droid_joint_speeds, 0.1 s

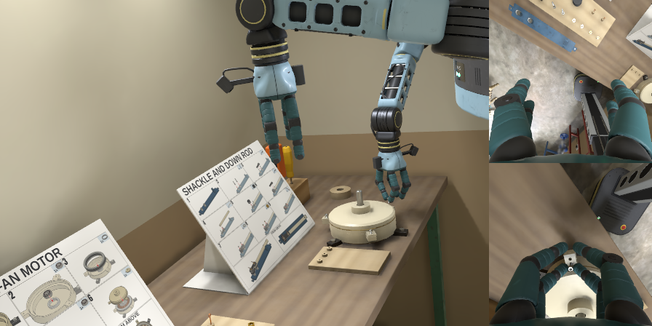R joints 60 96 -115 132 48 -49 -59, 218 -353 73, 0 1 -100, -34 94 0, 6, tips 19 -11 131, 19 11 131, -19 11 131, -19 -11 131. L joints 111 44 -97 75 -77 101 -59, 543 278 436, 0 0 -100, 0 -100 0, 112, tips 19 66 131, 19 -66 131, -19 -66 131, -19 66 131. Torso joints 827. Base. Camera 598 1224 677, 1 -96 -27, -99 3 -16

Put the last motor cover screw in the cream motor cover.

[-0.01, 0.01, 0.00, 0.01, -0.01, 0.00, 0.00, 0.95, 0.000, 0.000, 0.000, 0.000, 0.000, 0.000, 0.000, 0.000, 0.000, 0.000, 0.000, 0.000, 0.00, 0.01, 0.00, 0.01, 0.00, 0.00, 0.01, 0.00, 0.000, 0.000, 0.000, 0.000, 0.000, 0.000, 0.000, 0.000, 0.000, 0.000, 0.000, 0.000, 0.000, 0.000, 0.000, 0.00]
